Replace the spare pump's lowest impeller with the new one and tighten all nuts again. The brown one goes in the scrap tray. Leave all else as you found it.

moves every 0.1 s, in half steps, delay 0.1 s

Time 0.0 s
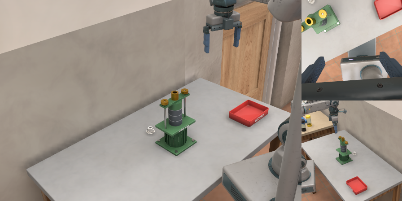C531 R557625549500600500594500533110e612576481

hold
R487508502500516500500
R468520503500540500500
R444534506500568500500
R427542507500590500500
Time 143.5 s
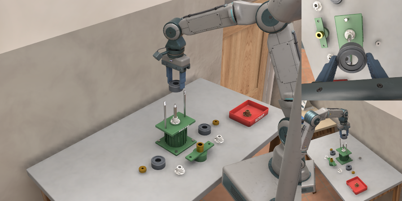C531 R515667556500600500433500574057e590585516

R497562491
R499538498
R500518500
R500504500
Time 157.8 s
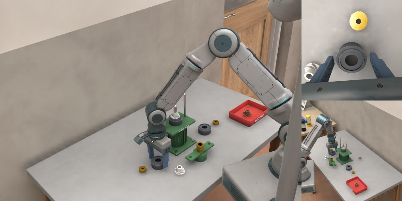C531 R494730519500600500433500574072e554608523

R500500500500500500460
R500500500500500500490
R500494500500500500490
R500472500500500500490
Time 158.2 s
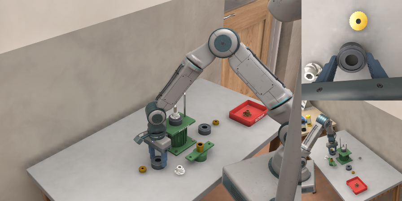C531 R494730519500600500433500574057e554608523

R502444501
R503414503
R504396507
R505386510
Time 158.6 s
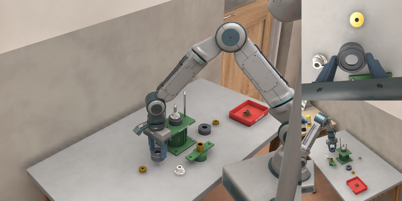C531 R494717520500600500433500574057e559602521

R509386513
R511386518
R514388523
R515390527
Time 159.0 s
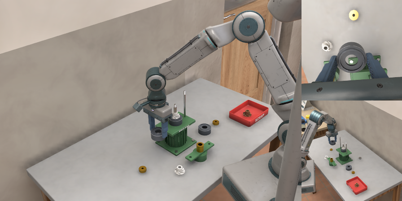C531 R496694523500600500433500574057e571593517

R518394530
R522396538
R525398543
R530404553
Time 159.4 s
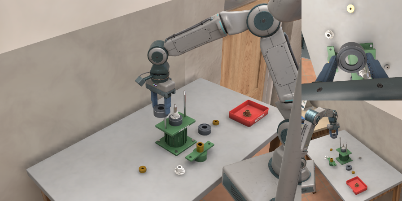C531 R500672530500600500433500574057e581587513

R534414560
R543436573
R546464583
R542518575
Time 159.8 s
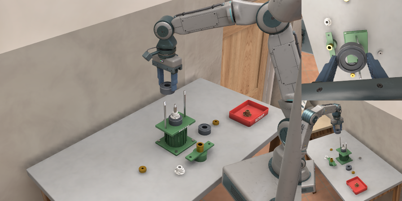C531 R508656543500600500433500574057e588584511

R533566558
R521592535
R511588520
R506570508
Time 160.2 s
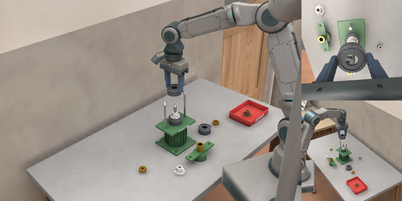C531 R514669553500600500433500574057e590585515

R501550502
R500526500
hold
R500500500
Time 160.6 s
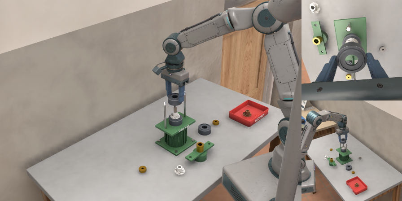C531 R514678554500600500433500574057e588587519

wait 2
R500504500
R501510498
R500526500
R500542500
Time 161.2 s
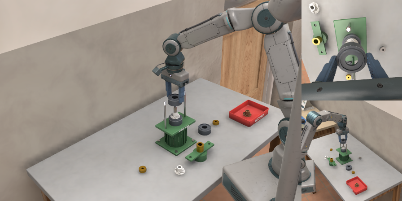C531 R514679554500600500433500574057e588587519

R500554500
R500558500
R500552500
R500544500
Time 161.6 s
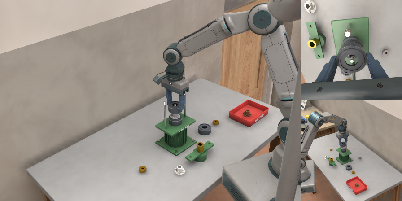C531 R514689554500600500433500574057e585589522

R500532500
R500522500
hold
R500504500
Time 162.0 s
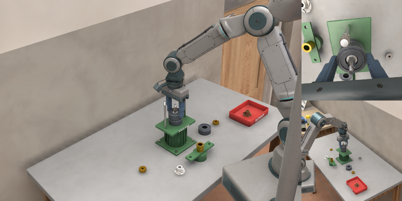C531 R514696554500600500433500574057e583591525

hold
hold
R500502500500500500515
hold
hold
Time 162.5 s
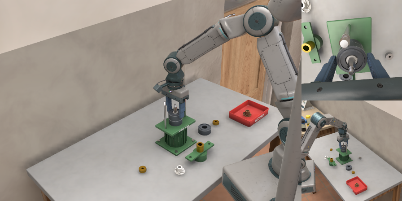C531 R514697554500600500433500574072e583592525

hold
R501484498
R501456498
R501424496500500500464
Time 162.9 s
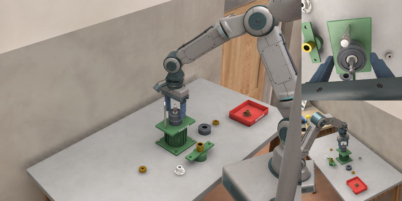C531 R514695554500600500433500574072e583591525

R503402490
R501394475
R501396454
R503424428
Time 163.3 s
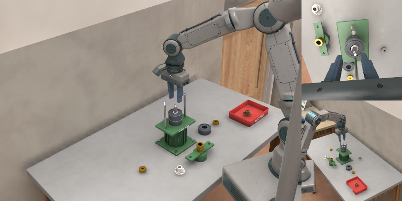C531 R514675550500600500433500574036e588586517

R502462404
R502508394
R503544399
R502570411
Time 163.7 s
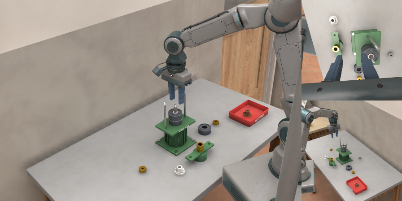C531 R514670531500600500433500574036e592581505

R502586423
R501596434
R500602444
R499606454
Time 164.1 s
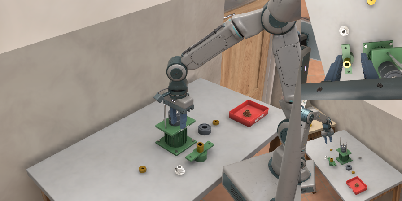C531 R515688516500600500433500574036e589581504

R501612463
R502608471e439536538
R501600482
R501584490
